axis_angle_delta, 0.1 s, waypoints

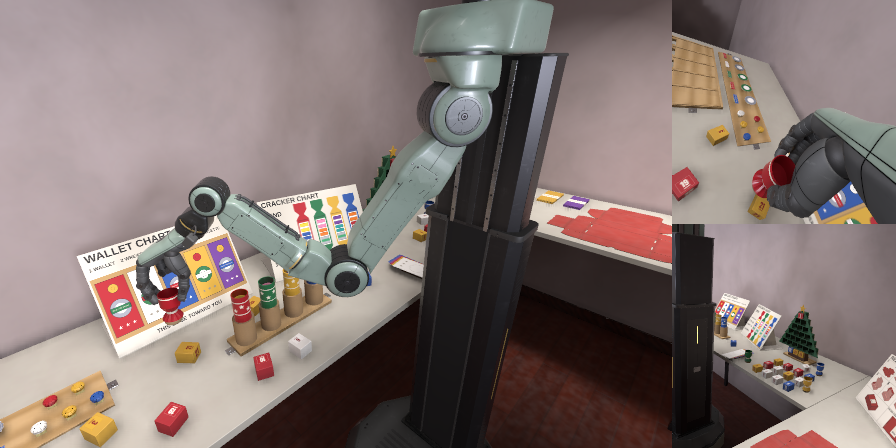R 561 -391 251, 4 3 -100, 70 -71 1, 37, tips 19 27 148, 31 82 150, 8 83 150, -14 51 68. Base. Camera 731 360 727, -62 -66 -42, -73 69 -2

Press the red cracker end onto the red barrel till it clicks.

position: -4.6 -0.6 2.4; rotation: -0.52 0.86 0.01 3.0; gripper: 2.3; thumb: 0.3 2.7 -0.7; index: -0.2 -1.5 -0.4; middle: 0.0 -1.1 -0.4; ring: 0.0 -0.1 0.0
